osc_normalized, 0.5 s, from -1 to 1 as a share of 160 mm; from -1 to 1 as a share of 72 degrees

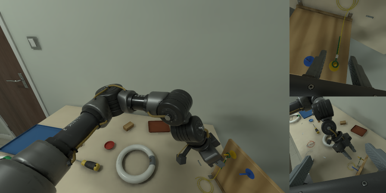R 364 -217 482, 35 76 -54, 93 -35 10, 110. L 485 -115 205, 32 -59 -75, 88 48 0, 47. Base. Camera 135 32 606, 82 31 -47, 35 -94 0

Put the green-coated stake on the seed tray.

[0.000, 0.000, 0.000, 0.000, 0.000, 0.000, -1.00, 0.101, -0.163, -0.190, 0.000, -0.006, -0.006, 0.56, 0.000, 0.000, 0.000]
